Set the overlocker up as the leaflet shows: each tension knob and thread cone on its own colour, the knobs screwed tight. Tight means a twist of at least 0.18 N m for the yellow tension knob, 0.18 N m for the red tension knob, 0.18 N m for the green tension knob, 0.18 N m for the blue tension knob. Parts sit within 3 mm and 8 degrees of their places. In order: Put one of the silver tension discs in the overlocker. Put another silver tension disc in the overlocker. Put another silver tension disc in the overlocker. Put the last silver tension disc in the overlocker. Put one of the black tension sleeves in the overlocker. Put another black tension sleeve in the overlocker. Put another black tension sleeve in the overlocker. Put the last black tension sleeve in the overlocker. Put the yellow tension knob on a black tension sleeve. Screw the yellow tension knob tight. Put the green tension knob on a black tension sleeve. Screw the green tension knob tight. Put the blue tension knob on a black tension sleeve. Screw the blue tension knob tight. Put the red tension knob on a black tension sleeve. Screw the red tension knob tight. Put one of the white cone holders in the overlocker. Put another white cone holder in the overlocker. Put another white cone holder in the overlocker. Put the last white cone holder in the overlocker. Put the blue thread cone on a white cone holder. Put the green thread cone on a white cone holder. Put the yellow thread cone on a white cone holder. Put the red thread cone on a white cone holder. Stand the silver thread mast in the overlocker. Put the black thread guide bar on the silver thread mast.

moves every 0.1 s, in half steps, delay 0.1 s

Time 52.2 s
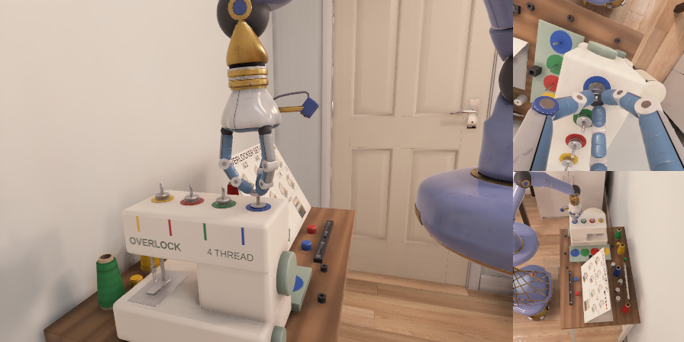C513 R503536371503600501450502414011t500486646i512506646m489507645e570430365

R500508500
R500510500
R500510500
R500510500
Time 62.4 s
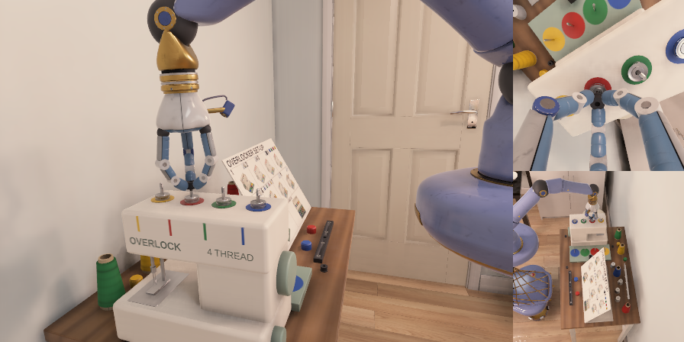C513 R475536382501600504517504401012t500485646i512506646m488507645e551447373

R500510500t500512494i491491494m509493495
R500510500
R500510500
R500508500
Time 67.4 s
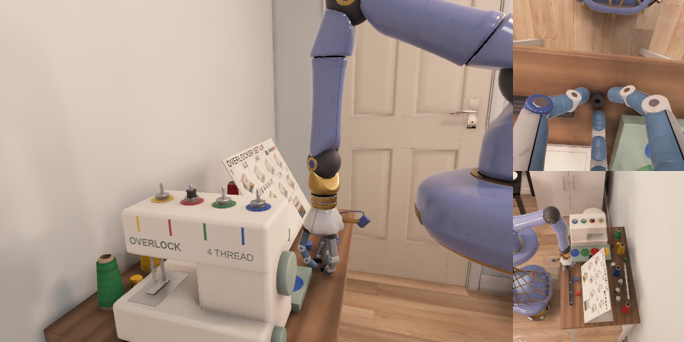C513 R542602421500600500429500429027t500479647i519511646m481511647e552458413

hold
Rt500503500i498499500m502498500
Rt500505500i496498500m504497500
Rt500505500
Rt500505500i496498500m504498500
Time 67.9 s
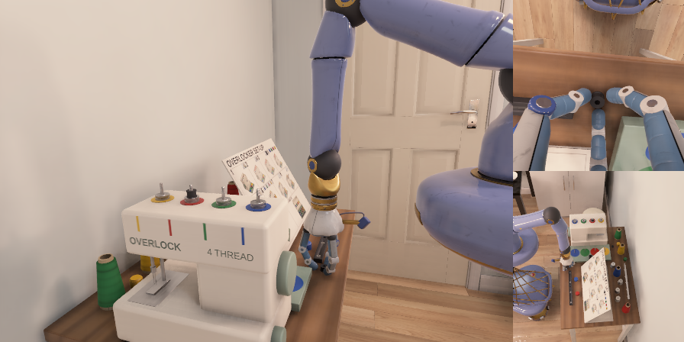C513 R542602421500600500429500429020t500483647i516509646m484509647e552458413

Rt500505500i496498500m504498500
Rt500505500i496498500m504498500
Rt500501499i499499499m501499499
Rt500504497i494496496m506496496
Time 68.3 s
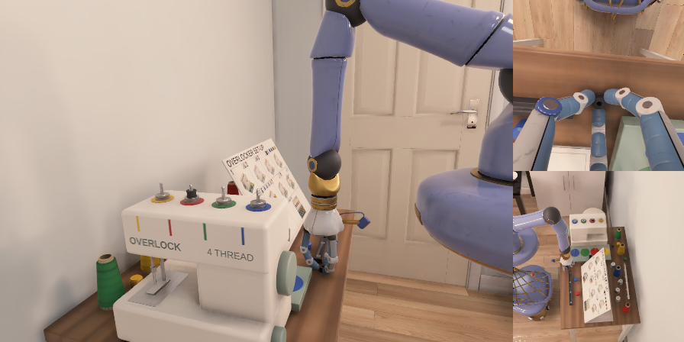C513 R542602421500600500429500429015t500486647i514509647m486508647e552458413

Rt500508495i489493493m511493493
Rt500511494i487492492m514492492
Rt500510495m513493493
Ri487493493
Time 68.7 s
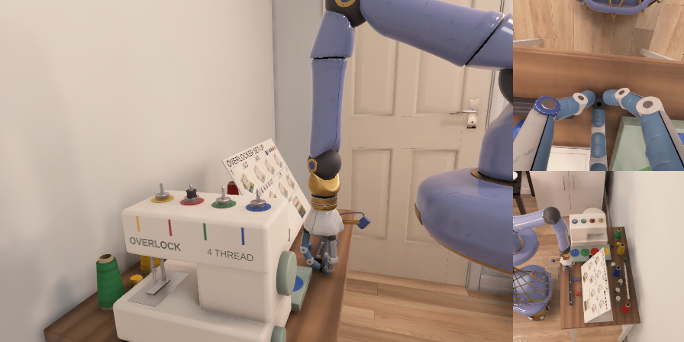C513 R542602421500600500429500429012t500487646i513507646m488507646e552458413

hold
hold
R500492500
R500482500
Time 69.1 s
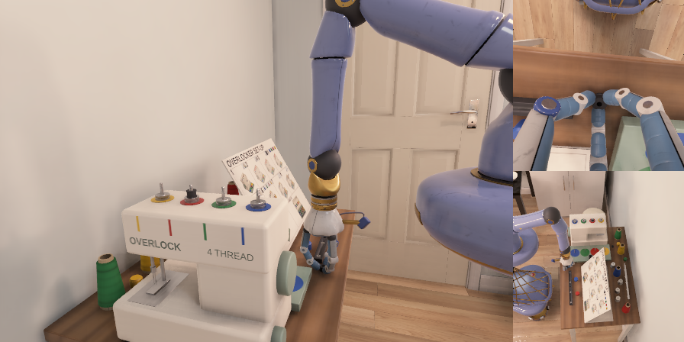C513 R542601421500600500429500429012t500487646i513508646m488507646e552458413

R500464500
R497444499
R496422495e524434444
R492406490
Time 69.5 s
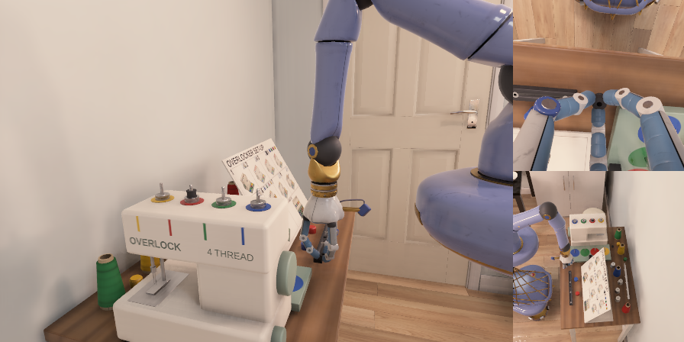C513 R541589421500600500429500429012t500487646i513508646m488507646e556447406

R488398483
R485398480
R479400473
R474404464
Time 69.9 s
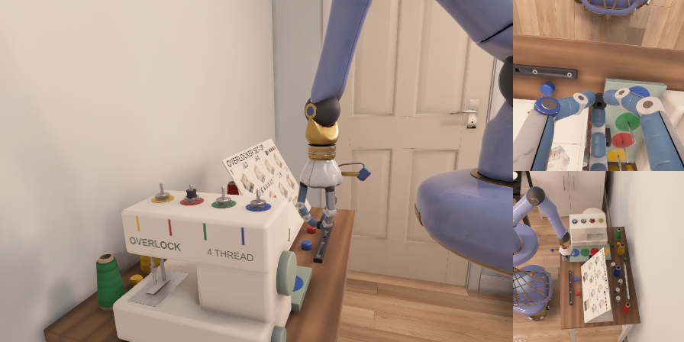C513 R538567417499600500429500429012t500487646i513508646m488507646e566432390

R467412458
R461416450
R454426443e533478447
R450432436
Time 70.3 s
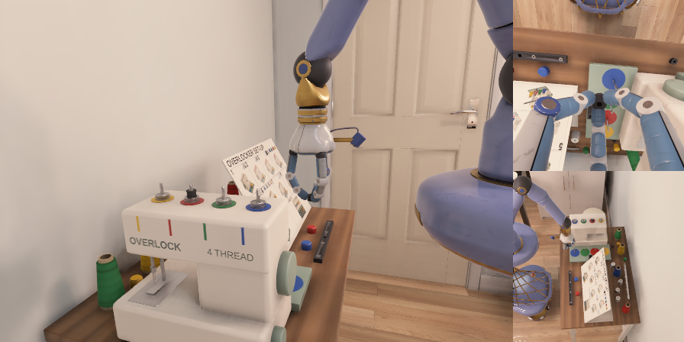C513 R530549406499600500429500429012t500487646i513508646m488507646e576425377

R445442429
R442450426
R440454425
R440458425
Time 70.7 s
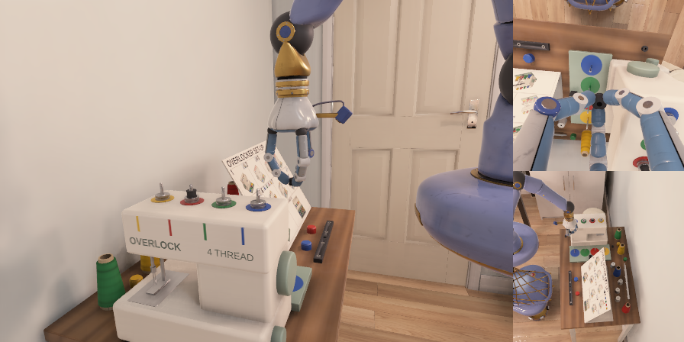C513 R518537390500600501429500429012t500487646i513508646m488507646e579424370

R439462423
R442470426500500500500e483516466
R454488441i487492493m512494494e479518469
R466504454
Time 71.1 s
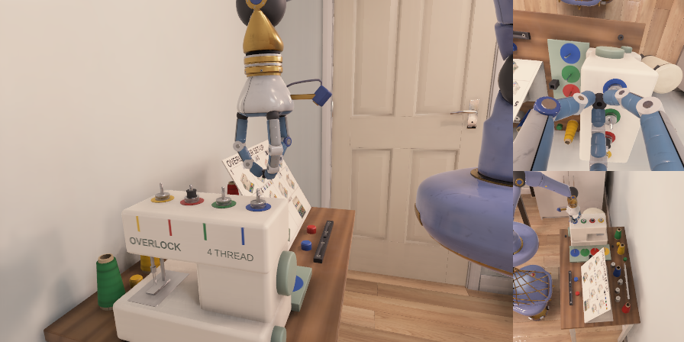C513 R506531375500600501429501429012t500487646i513508646m488507646e575427363

R482506476
R494502494
hold
hold
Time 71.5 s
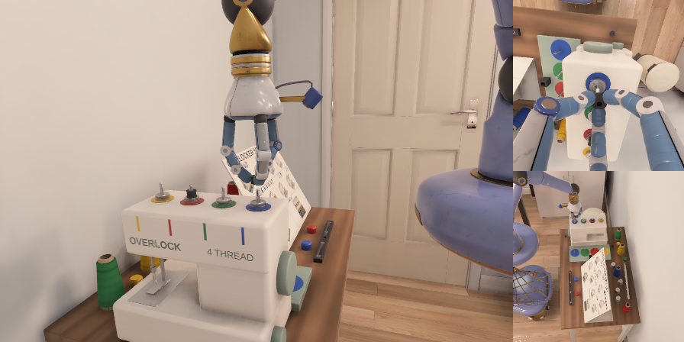C513 R503532372500600501429501429012t500487646i513507646m488507646e573428362

hold
R503502501
R503506503
R501508504
R501510502
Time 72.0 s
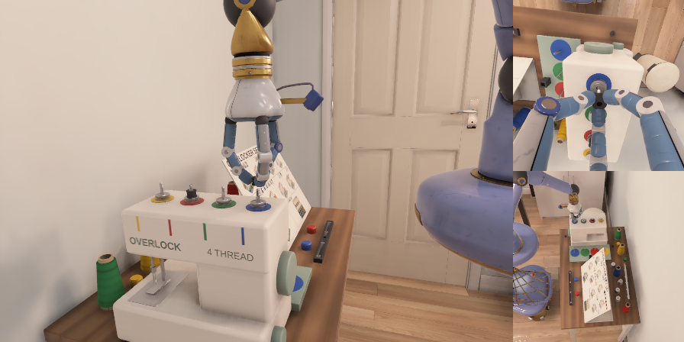C513 R504533372500600500429500429012t500487646i513507646m488507646e573428362

R500510500
R500510500
R500510500
R500512500
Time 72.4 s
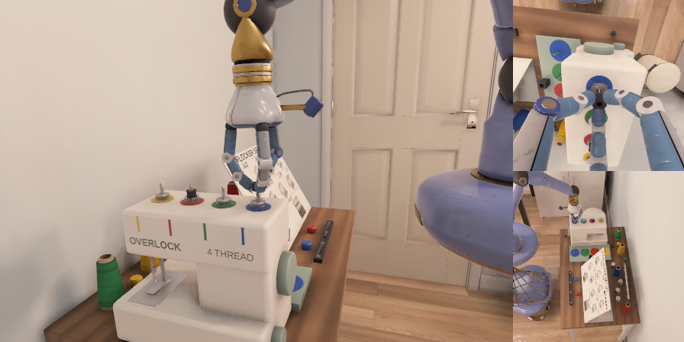C513 R504535372500600501429500429012t500487646i513507646m488507646e572429361

R500512500
R500510500
R500510500
R500512500
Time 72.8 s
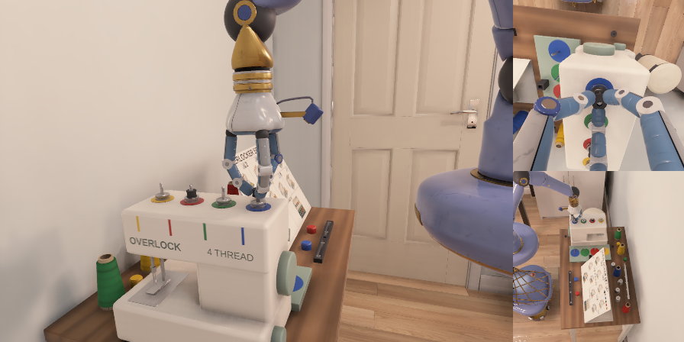C513 R504538372500600500429500429012t500487646i513507646m488507646e571430361

R500512500
R502510499
hold
hold
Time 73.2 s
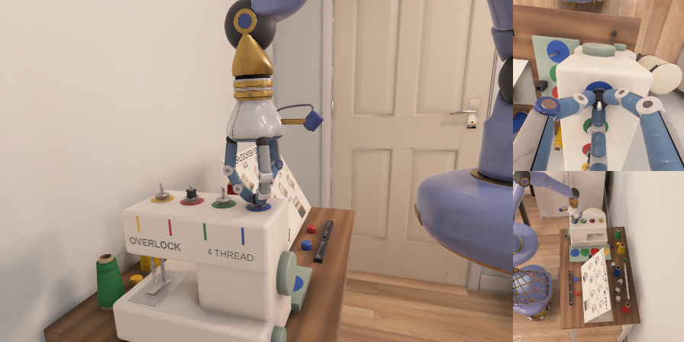C513 R504540372500600500429500429012t500487646i513507646m488507646e570431361

Rt500507497i490494495m509495496
R500498500t500502499i496498499m503498499
Rt500499500i501500500m499500500
R500496500t500499500i501501500m499501500
R501492502t500499499i501501499m499501499
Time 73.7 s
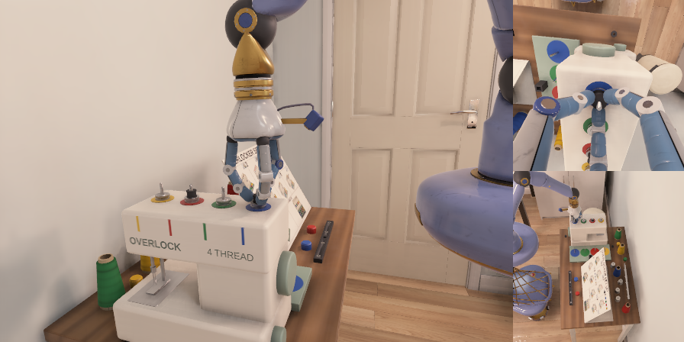C513 R504540372500600500429500429014t500486646i514508646m487507646e570430361

R501484502t500498499i502501499m498501499
R498470501t500495500i504502500m496502500
R495456497499502498500t500495501
R487446492497504497500t500496501m497502501
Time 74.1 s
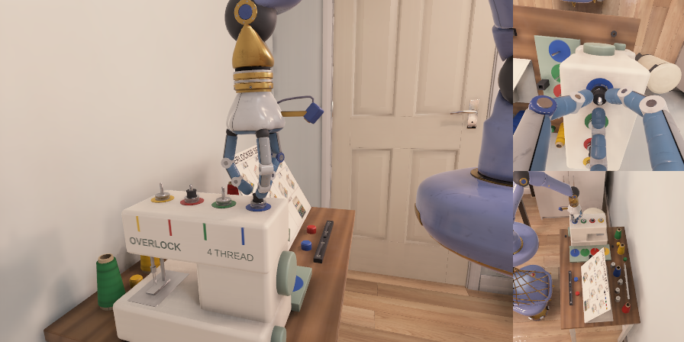C513 R504535372500600500429500430022t500482646i517510646m484509646e573429362

R477444487495504497500
R469462483497504499500
R467486481497504499500t500499500
R477498488m499500500
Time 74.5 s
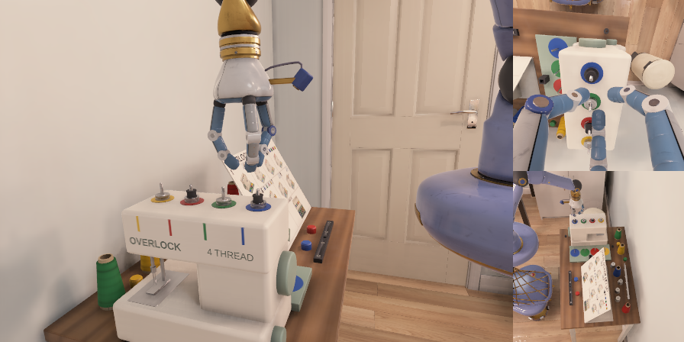C513 R498525369502600498427500432026t500479646i519510646m482511646e571430362

R493500498
hold
hold
hold
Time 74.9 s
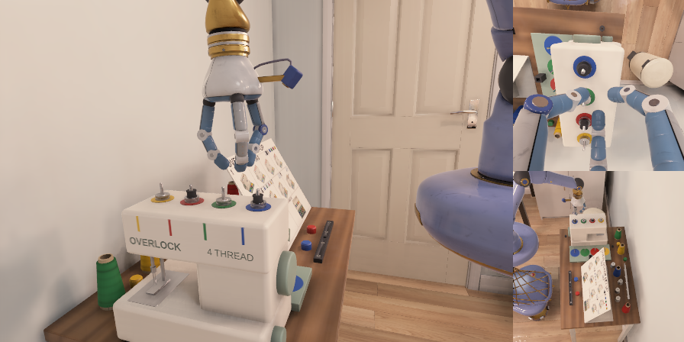C513 R496525368502600497426500432027t500478646i519510646m481511646e570430362

B504498500
B510493500
B516489500
B523485500
